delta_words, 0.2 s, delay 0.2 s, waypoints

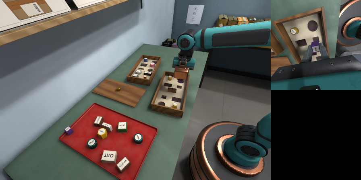R 235 487 640, 0 100 0, 93 0 -37, 25. Base. Camera 584, -5 66 75, 100 7 0

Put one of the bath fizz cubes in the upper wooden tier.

R down 5 near 1 close 25 B500500500
